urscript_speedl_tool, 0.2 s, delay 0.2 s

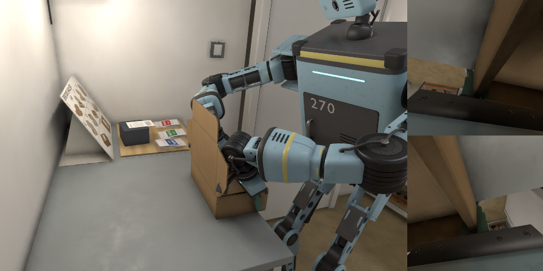R 107 470 874, 38 91 14, -33 -1 94, 9. L 183 476 646, 38 91 13, -33 1 95, 9. Base. Camera 1301, 2 38 93, 100 -5 0

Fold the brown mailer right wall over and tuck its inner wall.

speedl(in_tool([0.000, 0.000, 0.000, 0.00, 0.00, 0.00]), a=5) # right
rq_move(254) # right
speedl(in_tool([0.000, 0.000, 0.000, 0.00, 0.00, 0.00]), a=5) # left
rq_move(255) # left
set_base([0.000, 0.000, 0.00])
